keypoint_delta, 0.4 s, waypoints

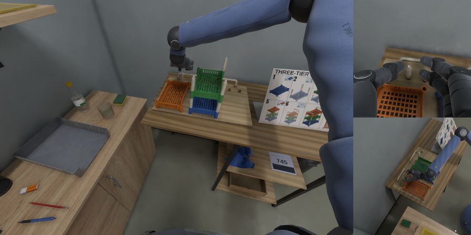R 40 448 895, 14 58 80, 99 -1 -16, 30, tips 0 -27 176, 15 26 178, -15 26 178. Base. Camera 629, 0 72 69, 100 0 0

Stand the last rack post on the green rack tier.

R493544532501497503509497498t500500500i500500500m500500500 B500500500
